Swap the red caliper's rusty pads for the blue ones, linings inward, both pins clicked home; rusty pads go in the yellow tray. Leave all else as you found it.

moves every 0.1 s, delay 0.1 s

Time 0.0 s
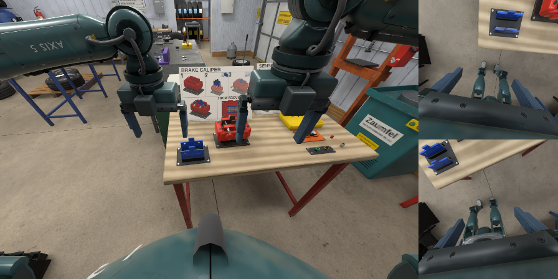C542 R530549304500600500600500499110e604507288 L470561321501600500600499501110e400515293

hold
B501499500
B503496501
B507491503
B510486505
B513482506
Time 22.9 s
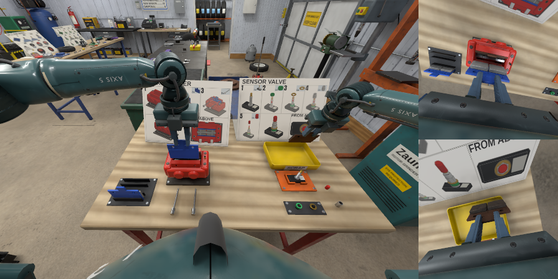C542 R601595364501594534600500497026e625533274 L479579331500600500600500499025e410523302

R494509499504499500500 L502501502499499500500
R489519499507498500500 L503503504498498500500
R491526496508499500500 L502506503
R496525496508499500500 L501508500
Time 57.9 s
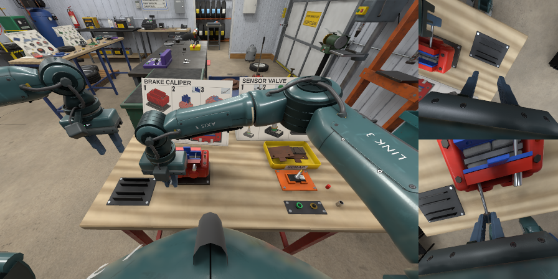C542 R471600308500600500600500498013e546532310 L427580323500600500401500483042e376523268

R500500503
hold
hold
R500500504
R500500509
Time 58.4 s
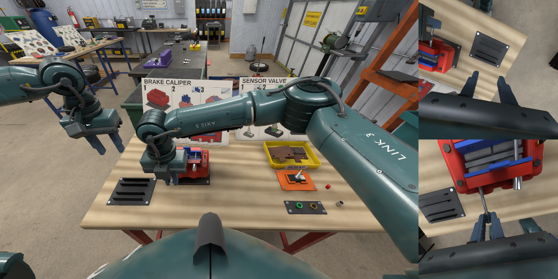C542 R471600309500600500600500498013e546533310 L427580323500600500401500483042e376523268

R501500511500500499500
R501500510
R500500507
R500500504501500500510
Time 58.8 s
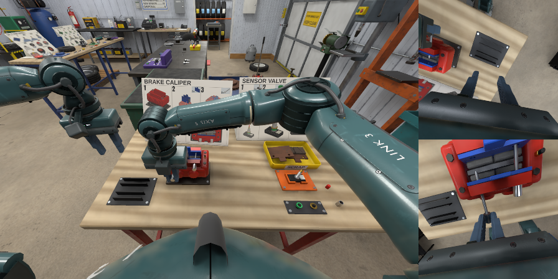C542 R471600313500600499600500499013e545533310 L427579323500600500401500483042e376523268

R500500502501500500508
R500500502
hold
R500500499
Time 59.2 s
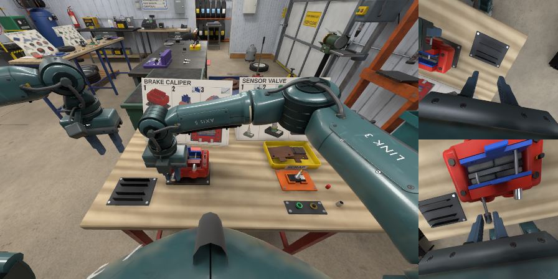C542 R471600314500600500600500498021e545533310 L427580323500600500401500483042e376523268

R500501492
R500501486
R499501484
R499501486
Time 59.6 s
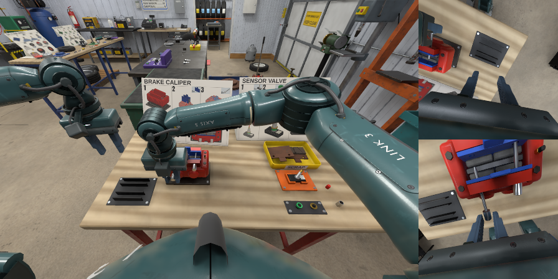C542 R471600310501600500600500498021e545533310 L427580323500600500401500483042e376523268

R500501491
hold
hold
R500500500500500500479
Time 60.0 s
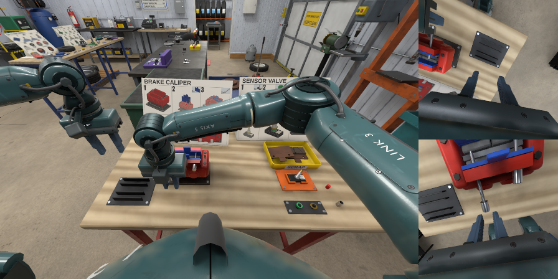C542 R471601307500600500600500498021e545533310 L427580323500600500401500483042e376523268

hold
hold
hold
hold
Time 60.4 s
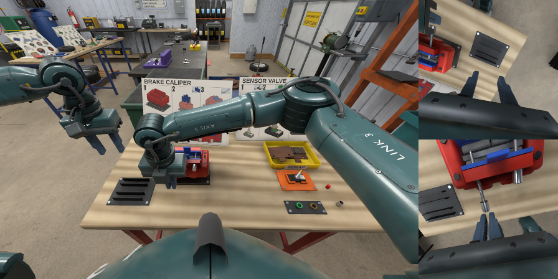C542 R471601307500600500600500498002e545532310 L427580323500600500401500483042e376523268

hold
R500500501
R500500505
R500500509
